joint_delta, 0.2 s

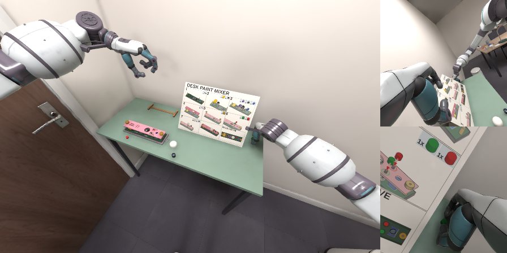R joints 58 51 -51 104 -156 71 -116, 733 -308 -1, 2 0 -100, 96 -29 2, 14, tips 24 34 133, 26 82 135, 9 54 93. L joints 103 62 -71 86 141 -74 -69, 710 279 384, 1 -42 -91, -1 91 -42, 20, tips 24 -30 133, 25 -87 135, 9 -54 92. Torso joints 484. Base. Head 9 48. Camera 191 12 646, 67 11 -74, 16 -99 0

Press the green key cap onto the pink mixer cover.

R500500500500500500500499t500500500i500500500m500500501 L500500500500500500500501t500501500i501500500m500500500 B500500500 E500500
